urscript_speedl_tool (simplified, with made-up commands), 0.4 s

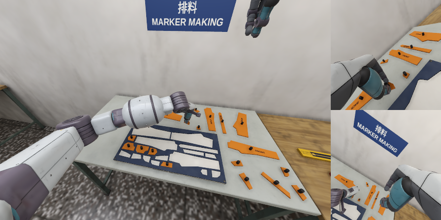R 263 24 415, 0 100 0, 20 0 98, 13, tips 21 34 153, 23 82 155, 8 54 93. L 147 519 541, 3 100 8, -49 8 -87, 1, tips 21 -42 153, 24 -71 155, 9 -55 82. Base. Camera 604, 0 63 78, 100 0 0

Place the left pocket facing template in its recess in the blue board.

right: speedl(in_tool([0.000, 0.000, 0.000, 0.00, 0.00, 0.00]), a=5)
right: rq_move(227)
right: set_thumb([0.000, 0.000, 0.000])
right: set_index([0.000, 0.000, 0.000])
right: set_middle([0.000, 0.000, 0.000])
left: speedl(in_tool([-0.039, 0.137, -0.024, 0.01, 0.08, 1.12]), a=5)
left: rq_move(254)
left: set_thumb([0.000, 0.000, 0.000])
left: set_index([0.000, 0.000, 0.000])
left: set_middle([0.000, -0.002, -0.004])
set_base([0.000, 0.000, 0.000])
